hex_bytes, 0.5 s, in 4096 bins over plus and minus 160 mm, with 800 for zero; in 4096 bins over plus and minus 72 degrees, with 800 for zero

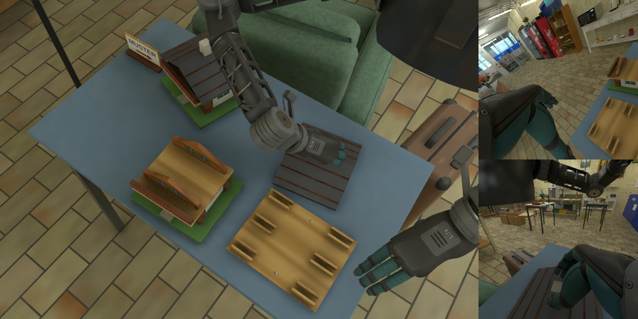R 219 864 540, 24 84 49, 90 0 -44, 41, tips 15 18 125, 21 74 125, 4 74 125, -13 75 122. L 249 652 192, -8 100 3, 88 6 48, 96, tips 15 12 123, 21 -106 124, 4 -106 125, -13 -107 122. Base. Camera 960, 0 87 50, 100 -1 0

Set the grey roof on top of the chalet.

7728018D6800800800C948028608018007A37FC7FF7AC7FF8007A5800800800800800800800000800800800800800800800800800800800800800800800
